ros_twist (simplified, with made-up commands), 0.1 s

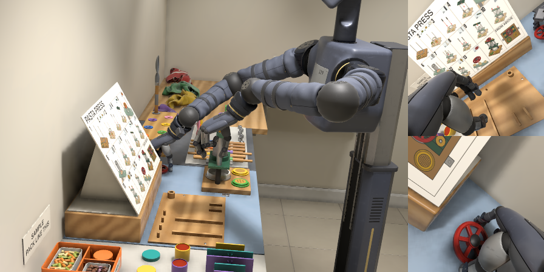R 619 -169 815, 0 -1 -100, 98 -19 0, 84, tips 15 -2 124, 23 97 127, 6 97 125, -10 40 66, -22 39 60. L 478 185 1003, -1 0 -100, -98 19 1, 35, tips 15 -22 124, 24 -72 126, 7 -72 125, -10 -41 66, -22 -39 59. Base. Camera 717 1595 1521, -14 -94 -31, -99 13 6

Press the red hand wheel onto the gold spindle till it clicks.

right_twist: {linear: {x: 0.000, y: 0.000, z: 0.000}, angular: {x: 0.00, y: 0.00, z: 0.00}}
right_gripper: {position: 0.079}
right_thumb: {thumb_x: 0.000, thumb_y: 0.000, thumb_z: 0.000}
right_index: {index_x: 0.000, index_y: 0.000, index_z: 0.000}
right_middle: {middle_x: 0.000, middle_y: -0.023, middle_z: 0.000}
right_ring: {ring_x: 0.000, ring_y: 0.000, ring_z: 0.000}
right_little: {little_x: 0.000, little_y: 0.000, little_z: 0.000}
left_twist: {linear: {x: 0.000, y: 0.000, z: 0.000}, angular: {x: 0.00, y: 0.00, z: 0.00}}
left_gripper: {position: 0.035}
left_thumb: {thumb_x: 0.000, thumb_y: 0.000, thumb_z: 0.000}
left_index: {index_x: 0.000, index_y: 0.000, index_z: 0.000}
left_middle: {middle_x: 0.000, middle_y: 0.000, middle_z: 0.000}
left_ring: {ring_x: 0.000, ring_y: 0.000, ring_z: 0.000}
left_little: {little_x: 0.000, little_y: 0.000, little_z: 0.000}
cmd_vel: {linear: {x: 0.000, y: 0.000}, angular: {z: 0.00}}
